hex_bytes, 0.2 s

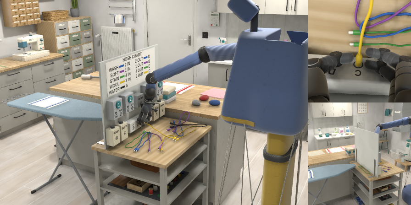R -98 1056 2649, -20 97 11, -50 0 -87, 24, tips 0 -24 159, 15 22 160, -15 22 160. Base. Camera 1134, -1 32 95, 100 2 0

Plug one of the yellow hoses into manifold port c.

8677FB7DD800800800D2580081D7E88007E5804800800800800800800
